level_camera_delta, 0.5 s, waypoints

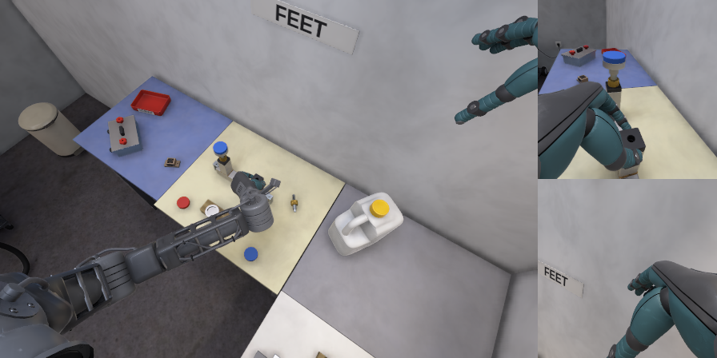R 287 259 296, -29 84 45, 31 -36 88, 96, tips 15 -12 123, 21 106 124, 4 106 125, -13 107 122. L -43 759 397, 34 79 51, 83 0 -55, 17, tips 16 -22 124, 15 -65 125, 6 -44 63, -10 -42 56. Camera 1674, 0 89 46, 100 0 0

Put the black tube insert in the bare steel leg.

R500500500 L499486501500500500512t500507500i500489500m500500504r500501504
